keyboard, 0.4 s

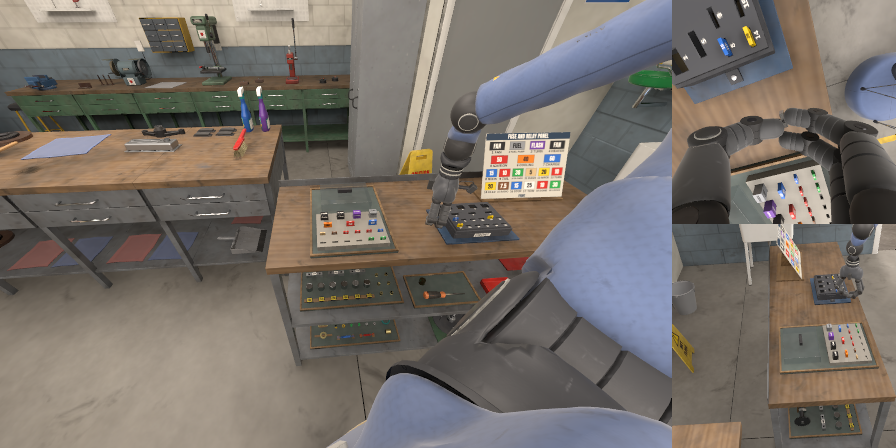R 327 523 630, 0 100 2, -31 2 -95, 0, tips 0 -12 159, 15 9 160, -15 5 158. Base. Head -37 40. Camera 612, 0 65 76, 100 0 0

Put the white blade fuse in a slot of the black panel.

> d97 w12 k2
